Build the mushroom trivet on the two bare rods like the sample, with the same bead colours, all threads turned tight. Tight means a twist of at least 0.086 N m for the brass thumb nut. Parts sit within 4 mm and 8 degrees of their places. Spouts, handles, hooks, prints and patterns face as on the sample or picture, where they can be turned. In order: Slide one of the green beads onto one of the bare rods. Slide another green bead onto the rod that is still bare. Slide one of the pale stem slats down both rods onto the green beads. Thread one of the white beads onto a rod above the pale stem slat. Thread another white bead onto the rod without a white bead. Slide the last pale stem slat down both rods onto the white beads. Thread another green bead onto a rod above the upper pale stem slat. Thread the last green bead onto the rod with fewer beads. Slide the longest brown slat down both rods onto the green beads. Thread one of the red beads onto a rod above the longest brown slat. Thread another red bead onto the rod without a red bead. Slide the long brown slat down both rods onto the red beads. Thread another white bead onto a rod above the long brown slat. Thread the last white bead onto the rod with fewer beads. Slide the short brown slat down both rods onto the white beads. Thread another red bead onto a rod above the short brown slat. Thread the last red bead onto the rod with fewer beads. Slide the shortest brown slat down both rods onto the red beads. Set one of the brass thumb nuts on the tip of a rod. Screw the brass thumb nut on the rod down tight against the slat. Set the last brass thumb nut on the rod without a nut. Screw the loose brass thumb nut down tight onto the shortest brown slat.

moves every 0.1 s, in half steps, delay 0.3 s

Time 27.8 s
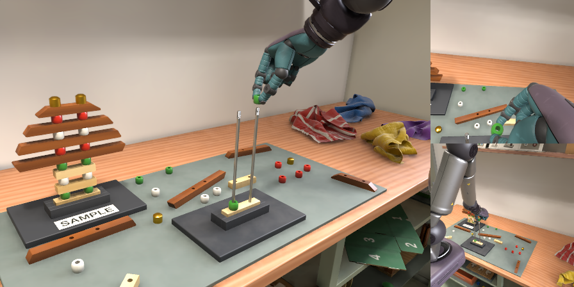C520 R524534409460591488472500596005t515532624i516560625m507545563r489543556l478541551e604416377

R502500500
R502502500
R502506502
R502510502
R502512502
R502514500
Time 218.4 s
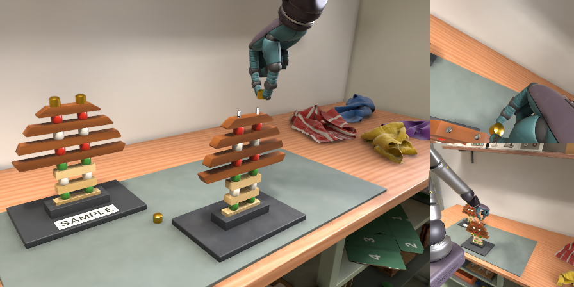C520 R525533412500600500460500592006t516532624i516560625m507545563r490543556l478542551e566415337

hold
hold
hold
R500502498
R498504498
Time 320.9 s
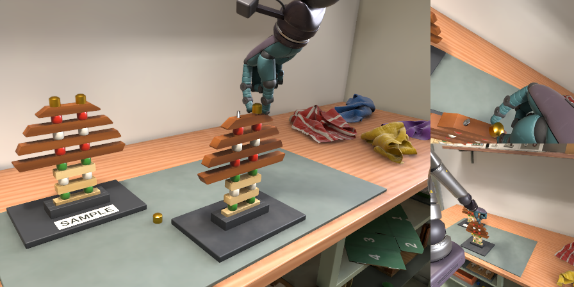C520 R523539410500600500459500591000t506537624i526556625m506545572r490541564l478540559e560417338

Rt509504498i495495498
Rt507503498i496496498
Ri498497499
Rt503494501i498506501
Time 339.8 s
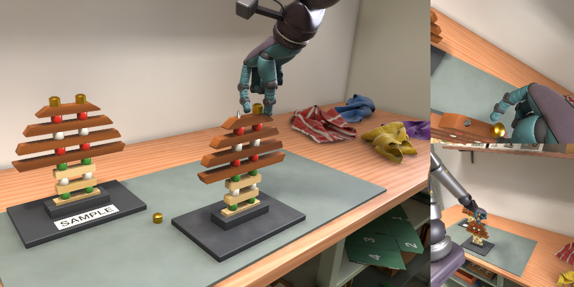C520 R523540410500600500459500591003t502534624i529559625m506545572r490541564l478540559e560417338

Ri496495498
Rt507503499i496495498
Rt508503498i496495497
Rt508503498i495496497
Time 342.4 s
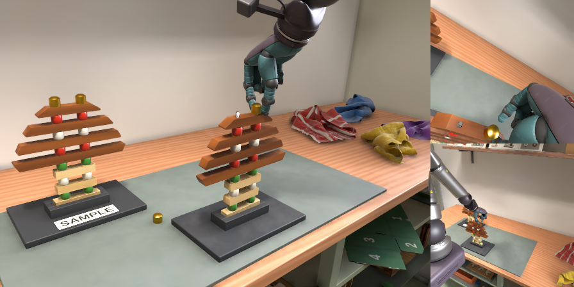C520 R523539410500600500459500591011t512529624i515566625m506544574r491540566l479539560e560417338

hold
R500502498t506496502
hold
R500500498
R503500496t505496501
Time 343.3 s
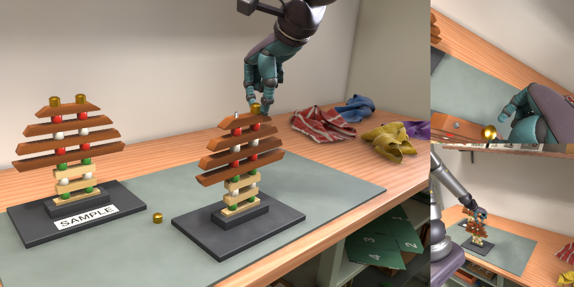C520 R523538410500600500459500591013t516527625i515566625m506544574r491540566l479539560e561417338

R501498496t496503499
hold
hold
hold
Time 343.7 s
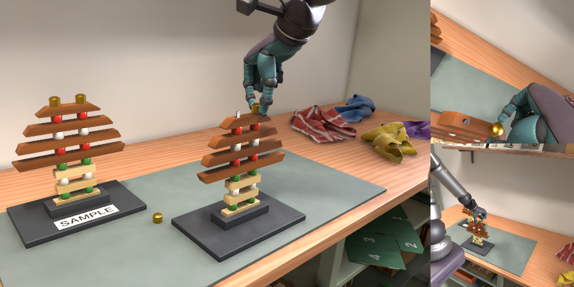C520 R523538409500600500459500591016t519524625i515566625m506544574r491540566l479539560e561417337

hold
Rt499506500i500495500
hold
Rt500505500i501495500
Rt500506500i501494500
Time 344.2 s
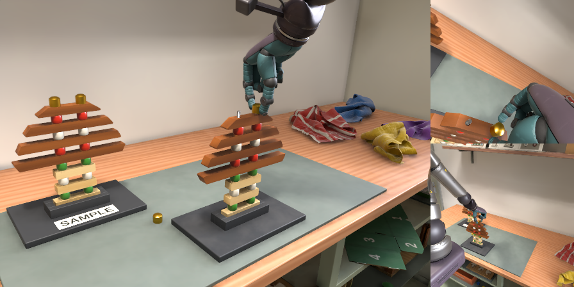C520 R523538409500600500459500591013t515527625i515566625m506544574r491540566l479539560e561417336

Rt501504499i501495499m500500499
Rt501506498i501495498m500500497r500500498l500500498
Rr500500497l500500497
Rm500500497
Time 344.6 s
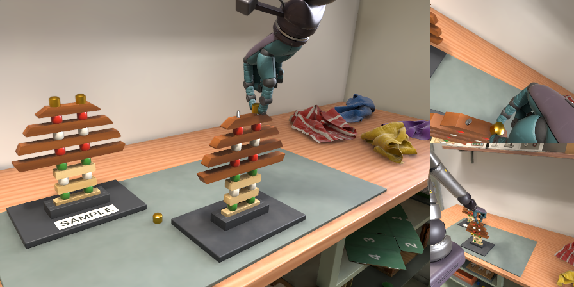C520 R523538409500600500459500591007t515531625i516562626m506544574r491540566l479539560e561417336

Ri500495498m500500497r500500497l500500497
Rm500500497
Ri500494499m500500497r499501498l500501498
Ri501494499m500500497r499501498
Rl500501499
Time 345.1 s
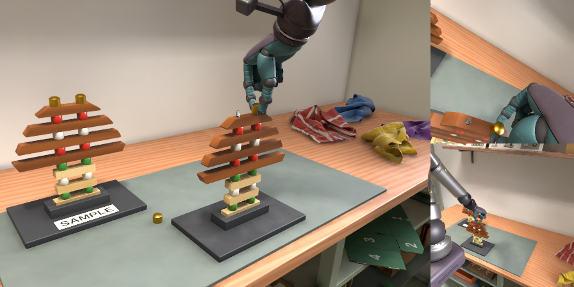C520 R523538409500600500459500591006t515532624i516562625m506544570r491540562l479539556e560417336

Rt501506498m500500498r500501498l500501499
Rl500501499
hold
Ri501494498r500501499
Rm500500499l501500499
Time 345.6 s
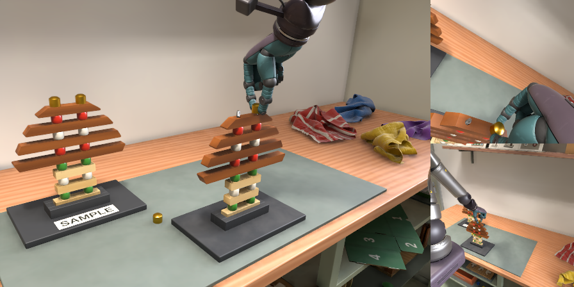C520 R523538409500600500459500591006t515532624i516562626m507544566r490541559l478541554e560417336

Rt501507498
Ri501494498
Rr500500499
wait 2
Rt500503499i500497499m500500501r500500501l500500501
Rt500496500i500504500m500500502r500500502l500500502
Rt499495500i502504500m500500503r500500503
Rt494497500i506503500m500500503r500499503l501499502
Rt489502500i510499500m500500503l501499502
Rt487506500i512495500r500500502
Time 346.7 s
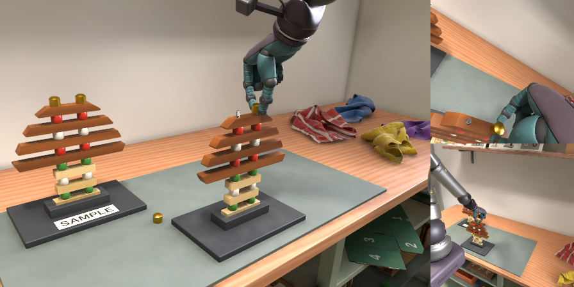C520 R523538409500600500459500591008t515530624i516563625m507544566r490542559l479541554e560417336

Rt491508500i508493500m500500502l500500502
Rt498508500i502492500r500500502
Rt505509499i496491498
Rt508509499i495491498m500500501
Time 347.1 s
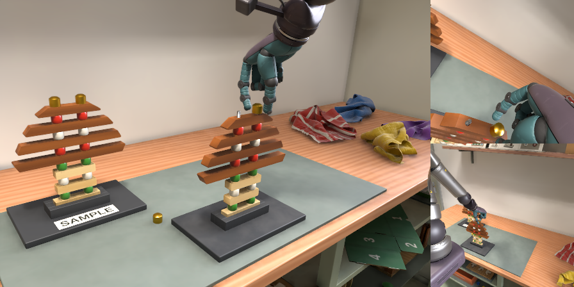C520 R523538409500600500459500591007t503531624i528562625m507544570r490541562l479540556e561417336

Rt508505499i496495498
Rt507503500
Rt508503499i496496498
Rt509503499i495496498m500500501r500500501
Rt510503499i494496498l500500501
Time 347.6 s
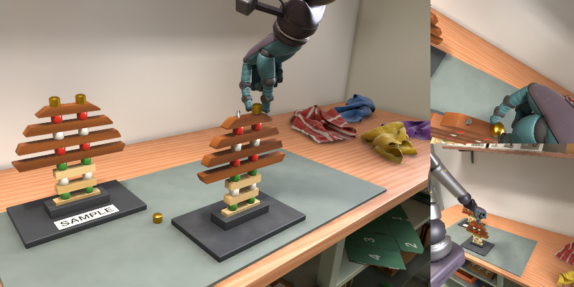C520 R523538409500600500459500591000t504538624i526556625m507544571r490541564l479540557e561417336

Rt510504499i495496498
Rt509505498i495495498
Rt507505498
Rt505503498i498498499
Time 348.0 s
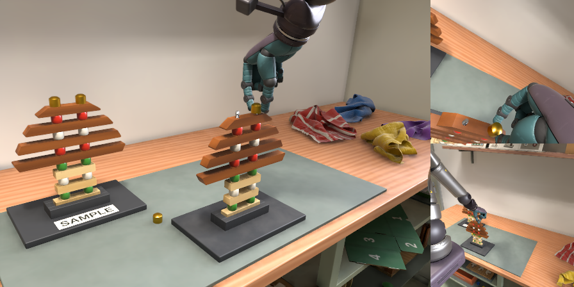C520 R523538409500600500459500591000t508536624i521558625m507544572r490541564l479540558e561417337

Rt502493501i498507501
Rt502490501i498510501
Rt500490501i498510501
Rt496494501i503505501
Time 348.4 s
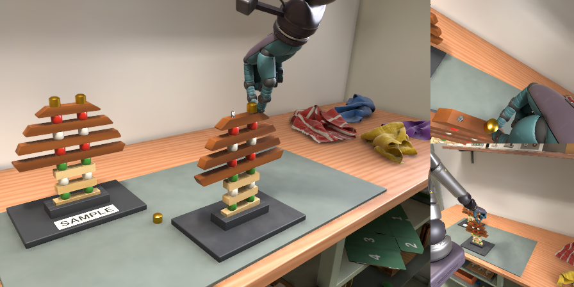C520 R523538409500600500459500591000t515538623i517556624m507544572r490541565l479540558e561417336

Rt490500500i509500500
Rt486505500i513496500
Rt488507500i512494500
Rt495508500i505493500
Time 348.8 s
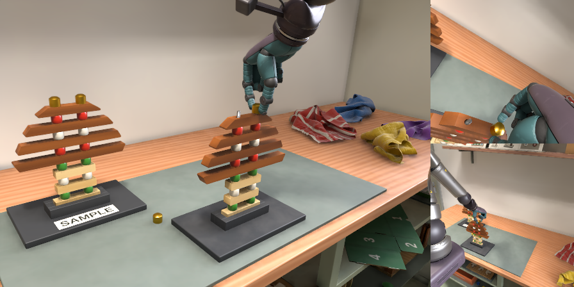C520 R523538409500600500459500591012t514528624i517566625m507544572r490541565l479540558e561417336

Rt502508500i498492499
Rt507509499i494490498
Rt508506499i495493498
hold
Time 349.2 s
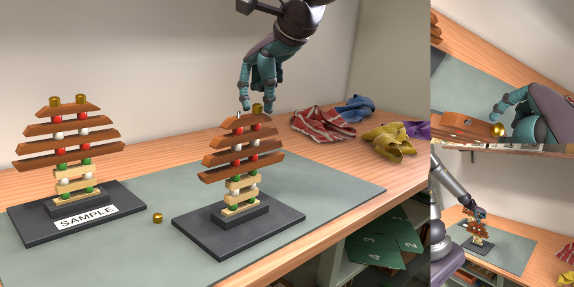C520 R523538409500600500459500591001t501535624i530559625m507544572r490541565l479540558e561417336

Rt508504499i497496498
Rt509504499i496496498
Rt510504499i495496498
Rt510504499i495496498
Rt509504498i495495497
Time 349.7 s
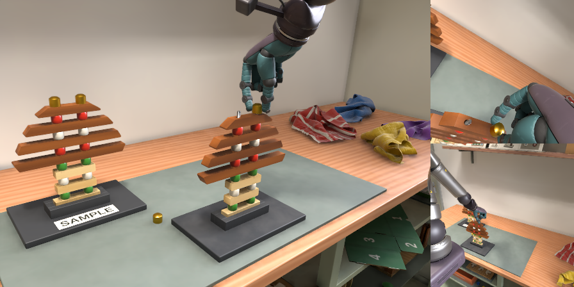C520 R523538409500600500459500591000t504537624i526556625m507544572r490541565l479540558e561417337

Rt509505498i495495498
Rt506503498
Rt502493501i497507502
Rt501490502i498510502
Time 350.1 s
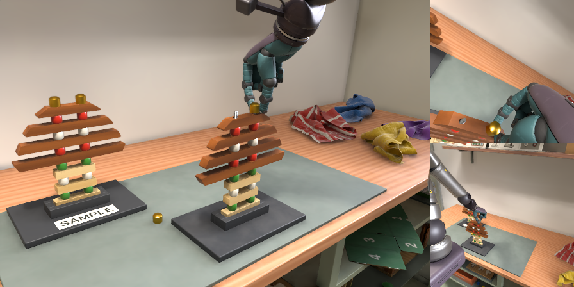C520 R523538409500600500459500591000t513538623i520556624m507544572r490541565l479540558e561417337

Rt500489502i498512502
Rt498493501i501507501
Rt493498500i507502500
Rt488503500i512497500
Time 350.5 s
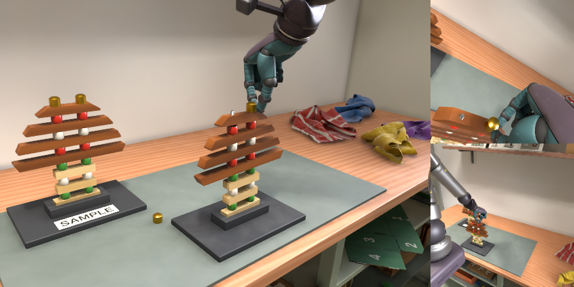C520 R523538409500600500459500591003t516534623i516560625m507544572r490541565l479540558e561417336

Rt486507500i512494500
Rt491508500i507493500
Rt499508500i501492499
Rt506509499i496491498
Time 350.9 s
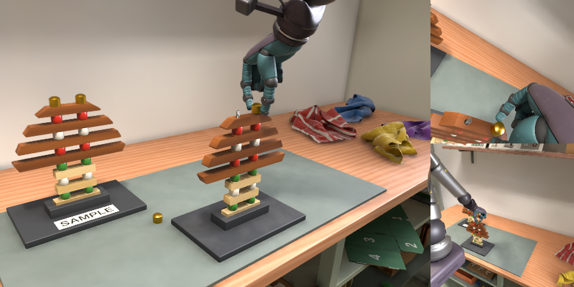C520 R523538409500600500459500591011t510529624i522565625m507544572r490541565l479540558e560417336

Rt508509499i495491498
Rt507504499i496495498
Rt507503499
Rt508503499i496496498
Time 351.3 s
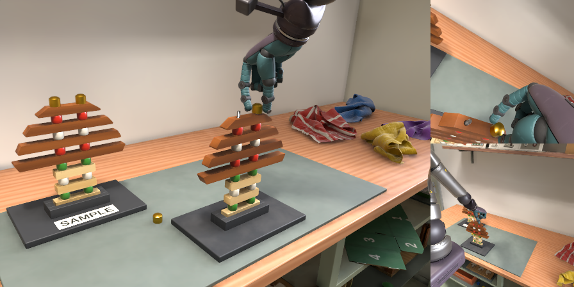C520 R523538409500600500459500591000t503538624i528556625m507544572r490541565l479540558e560417336

Rt509504499i495496498
Rt511504499i495496498
Rt510505498i495496498
Rt510505498i496495498
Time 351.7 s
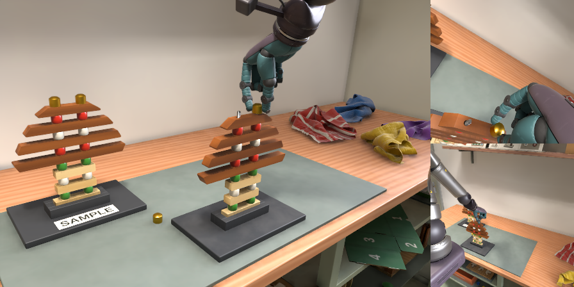C520 R523538409500600500459500591000t504537624i525557625m507544572r490541565l479540558e561417337

Ri496496498
Rt504502499i498498499
Rt502493501i498507501
Rt501490501i498511501
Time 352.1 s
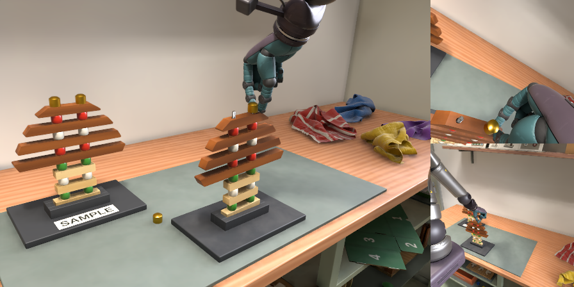C520 R523538409500600500459500591000t514539623i519556624m507544572r490541565l479540558e561417337

Rt500490501i499510501
Rt495494501i504505501
Rt489500500i510499500
Rt486505500i513495500
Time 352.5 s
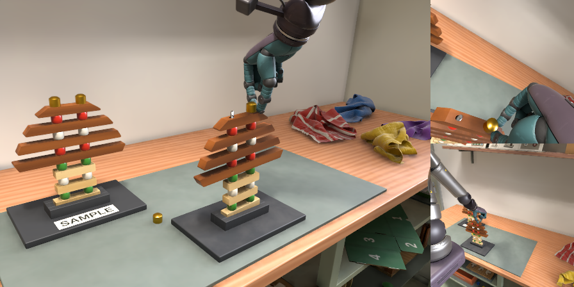C520 R523538409500600500459500591004t516533623i516561624m507544572r490541565l479540558e561417336

Rt489508500i510493500
Rt496508500i504493500
Rt503509500i497492499
Rt507509499i494491498
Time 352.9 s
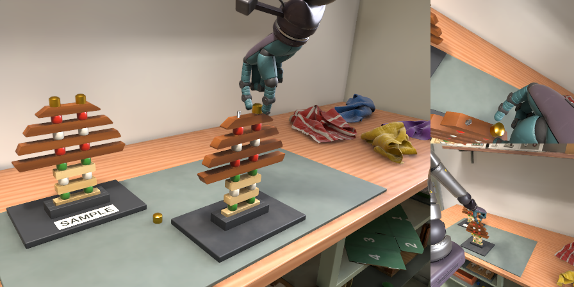C520 R523538409500600500459500591009t506529624i525564625m507544572r490541565l479540558e561417336

Rt508505500
Ri497495498
Rt508504499i497496498
Rt509504499i496496498
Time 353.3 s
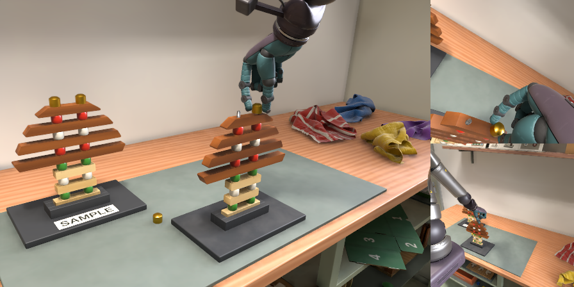C520 R523538409500600500459500591000t503538624i527556625m507544572r490541565l479540558e561417336

Rt510504498i495496498
Rt510504498i495495498
Rt509505498i495495498
Rt509506498i496495498
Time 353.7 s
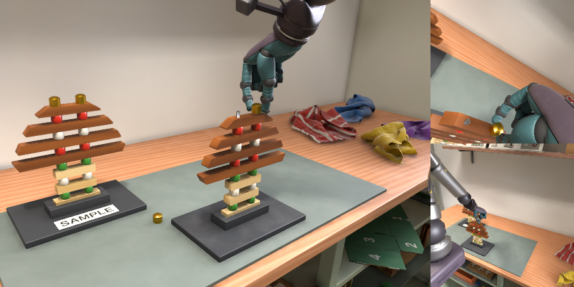C520 R523538409500600500459500591000t507536624i523558625m507544572r490541565l479540558e561417337

Rt505503499
Rt502494501i497506501
Rt502491501i498509501
Rt501489501i498510501
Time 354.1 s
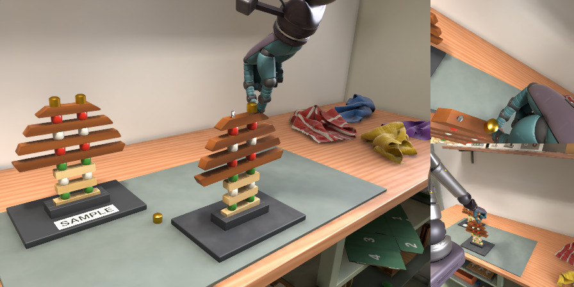C520 R523538409500600500459500591000t515538623i517556624m507544572r490541565l479540558e561417337

Rt497493500i502506500
Rt491499500i508501500
Rt486504500i512497500
Rt487507500i512494500
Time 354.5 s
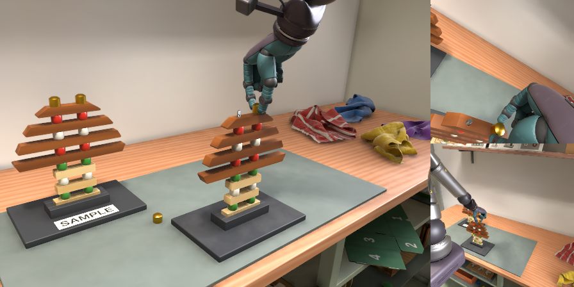C520 R523538409500600500459500591010t517529624i515564625m507544572r490541565l479540558e561417336

Rt493508500i506493500
Rt501508500i500492500
Rt506509499i495491498
Rt508508499i495491498
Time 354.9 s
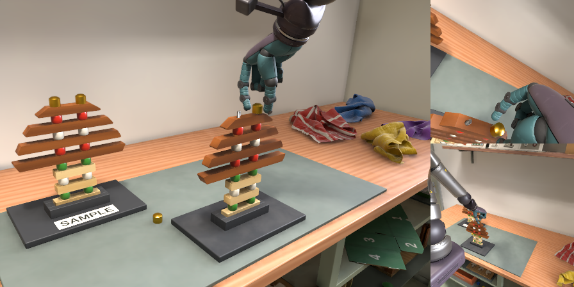C520 R523538409500600500459500591005t502532624i529561625m507544572r490541565l479540558e561417336

Rt507504499i496495498
Rt508503499i497496498
Ri496496498
Rt509504499i495496498
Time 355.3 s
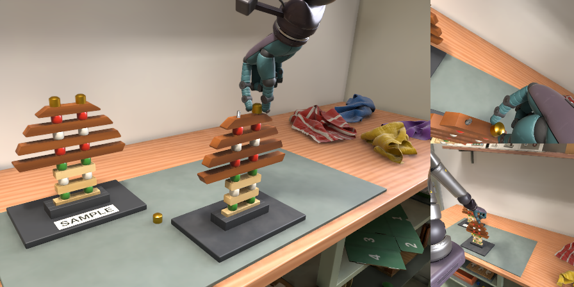C520 R523538409500600500459500591000t504538624i526556625m507544572r490541565l479540558e560417336

Rt510504499i495496498
Rt510505499i495496498
Rt510505498i495495498
Rt508505498
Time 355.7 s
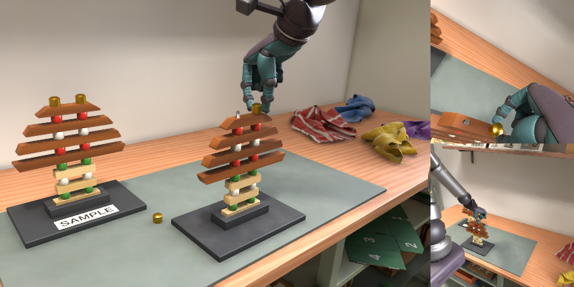C520 R523538409500600500459500591000t507536624i522558625m507544572r490541565l479540558e561417337

hold
Rt501492501i498508501
Rt501489501i499511501
Rt499490501i500510501
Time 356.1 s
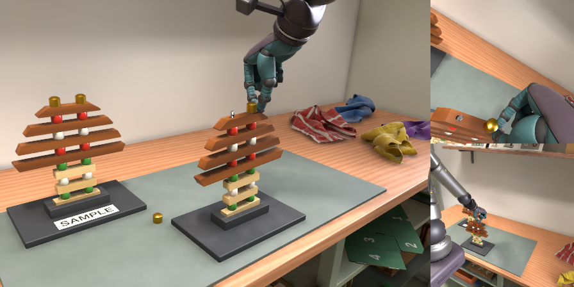C520 R523538409500600500459500591000t515538623i516556624m507544572r490541565l479540558e561417337

Rt494495501i505505501
Rt488501500i510498500
Rt486506500i513494500
Rt490508500i509493500
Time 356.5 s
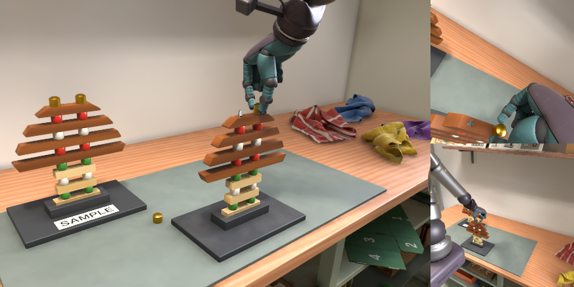C520 R523538409500600500459500591011t516529624i516565625m507544572r490541565l479540558e561417336

Rt498508500i503493499
Rt505509500i497492499
Rt508509499i495491498
Rt507505500i495494499
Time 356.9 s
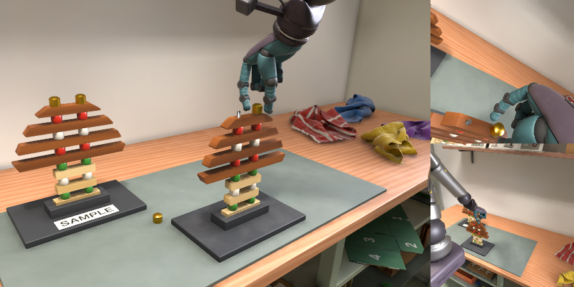C520 R523538409500600500459500591003t501534624i529560625m507544572r490541565l479540558e561417336

Rt507504499i496495498
Rt508503499i496496498
Rt509504499i496496498
Rt510504499i495496498
Rt510505498i495495498
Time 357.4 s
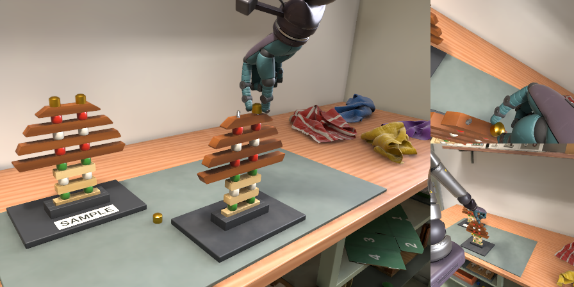C520 R523538409500600500459500591000t504537624i526556625m507544572r490541565l479540558e561417336

Rt510505498i495495498
Rt510506498i496495498
hold
Rt501493501i497507501
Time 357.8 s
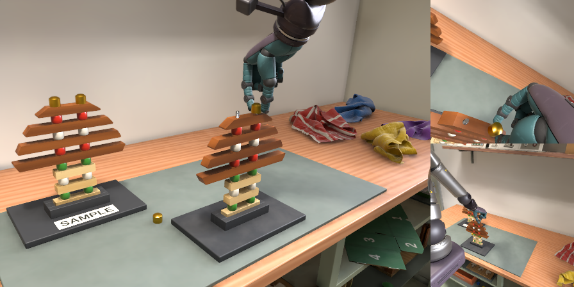C520 R523538409500600500459500591001t508535624i521559625m507544572r490541565l479540558e561417337

Rt501490501i498510501
Rt500489501i498510501
R502500500t496494500i503505500
Rt490499500i509500500
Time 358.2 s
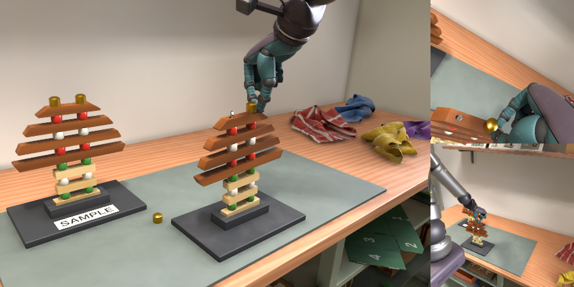C520 R523538409500600500459500591000t516538623i517556624m507544572r490541565l479540558e561417336

Rt486505500i513496500
Rt488507500i512494500
Rt495508500i505493500
Rt503509500i499492499
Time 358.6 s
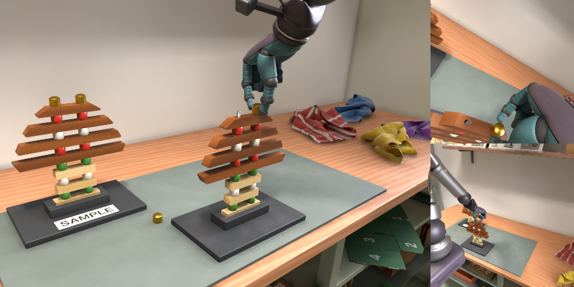C520 R523538409500600500459500591012t512528624i519565625m507544572r490541565l479540558e560417337

Rt507509499i494491498
Rt508506500
hold
Rt508503499i497496498
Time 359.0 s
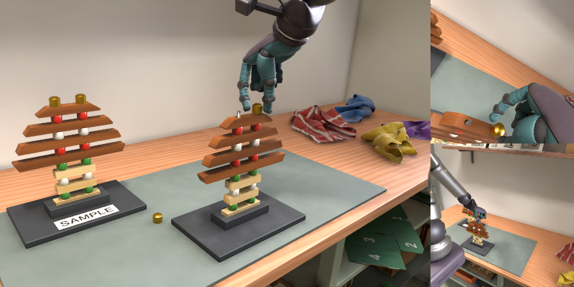C520 R523539409500600500459500591000t502536624i529558625m507544572r490541565l479540558e560417337

Rt509504499i496496498
Rt510504499i495496498
Rt510504498i494496498
Rt510505498i495495498
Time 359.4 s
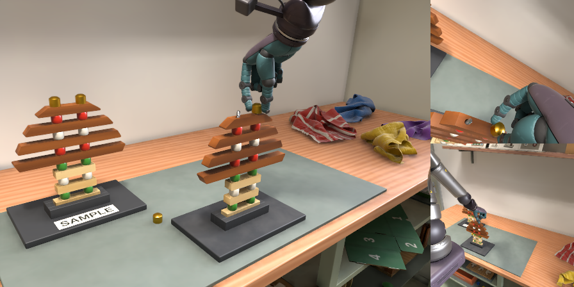C520 R523539409500600500459500591000t504537624i525557625m507544572r490541565l479540558e560417337

Rt510506498i496495498
hold
Rt502494501i497506501
Rt502491501i498509501
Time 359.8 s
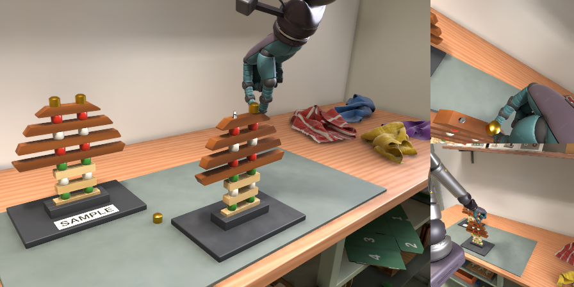C520 R523538409500600500459500591000t513538623i519556624m507544572r490541565l479540558e560417337

Rt501489501i498510501
Rt499493501i501506501
Rt492498500i506502500
Rt487503500i511497500
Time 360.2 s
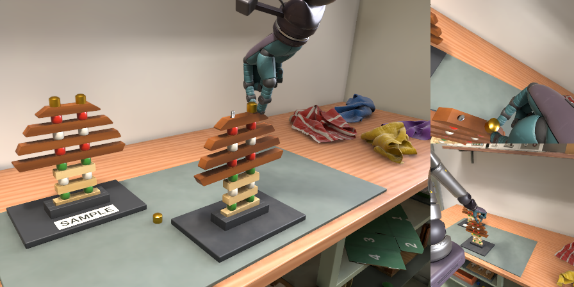C520 R523538409500600500459500591006t516532624i516562625m507544572r490541565l479540558e560417337

Rt486507500i512494500
Rt492508500i508493500
Rt499508499i501492499
Rt506509499i496491498
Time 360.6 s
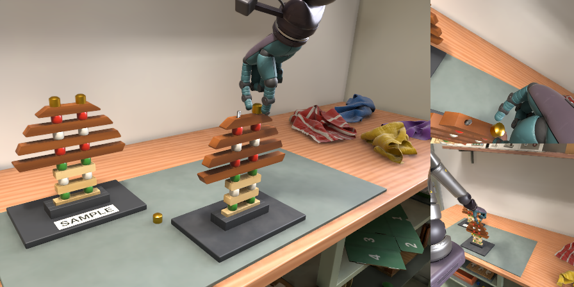C520 R523539409500600500459500591010t507529624i524564625m507544572r490541565l479540558e560417337

Rt508509499i495491498
Rt507504500i496495499
Rt507504500
Ri497496498
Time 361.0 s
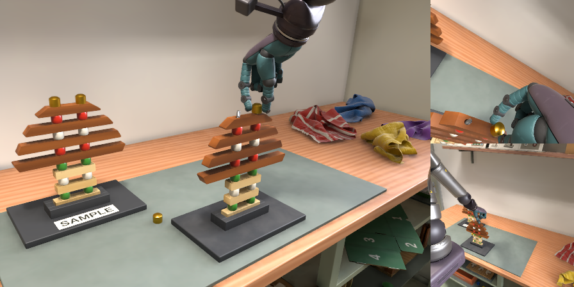C520 R523539409500600500459500591000t503538624i527556625m507544572r490541565l479540558e560417337

Rt508504499i497496498
Ri497496498
Rt509504499i496496498
Rt508505499
Rt508505499i497495498
hold
